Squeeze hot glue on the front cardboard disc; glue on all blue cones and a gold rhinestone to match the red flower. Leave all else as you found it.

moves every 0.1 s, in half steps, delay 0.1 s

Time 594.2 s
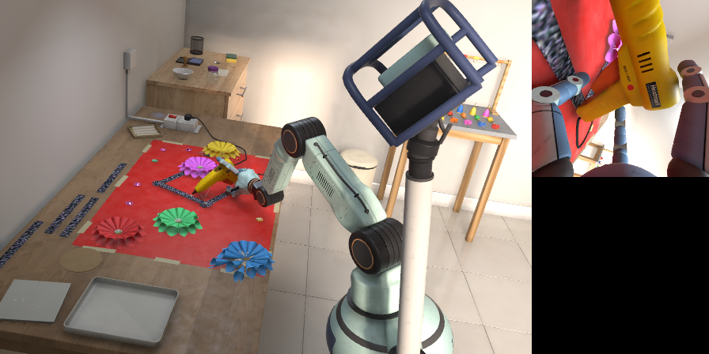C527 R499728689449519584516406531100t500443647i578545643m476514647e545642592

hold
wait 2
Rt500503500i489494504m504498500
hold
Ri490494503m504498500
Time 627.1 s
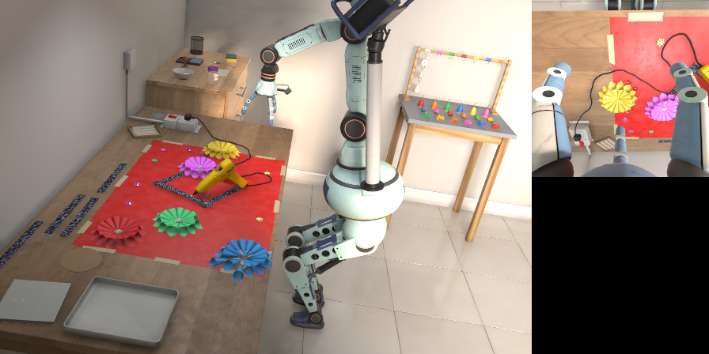C527 R522693767500600499440499420142t500418647i571541647m429541647e596589743

B500488500
B500490500
B500491500
B500492500
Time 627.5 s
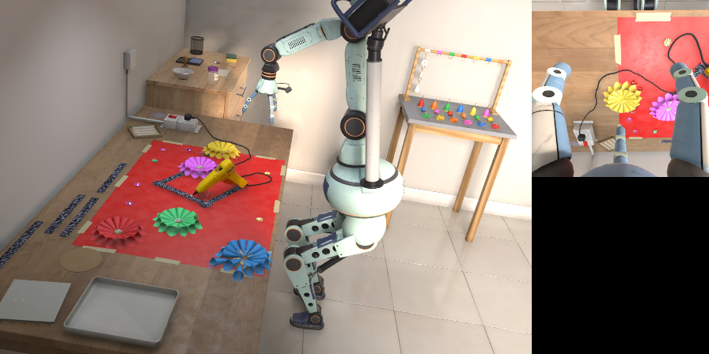C527 R523693772500600499440499420142t500418647i571541647m429541647e597589748

B500494500
B501496500
hold
hold
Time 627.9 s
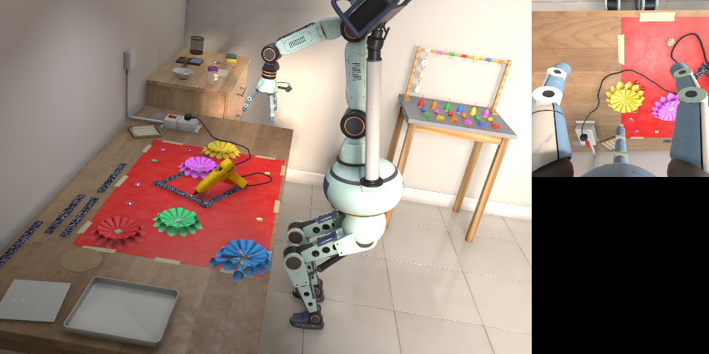C527 R523693774500600499440499420142t500418647i571541647m429541647e597589750

hold
hold
hold
hold
B505498500
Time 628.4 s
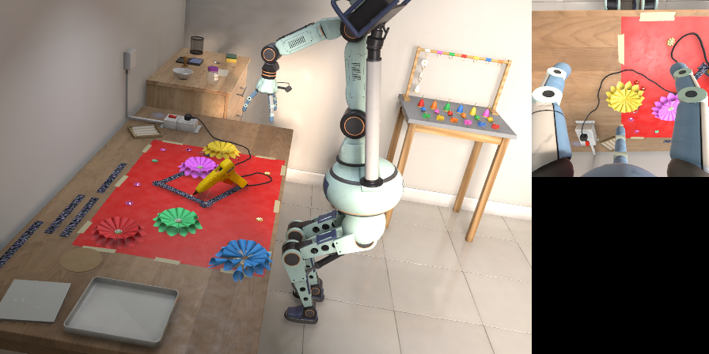C527 R523693773500600499440499420142t500418647i571541647m429541647e597589750

B517493501
B531487502
B542483503
B548481503
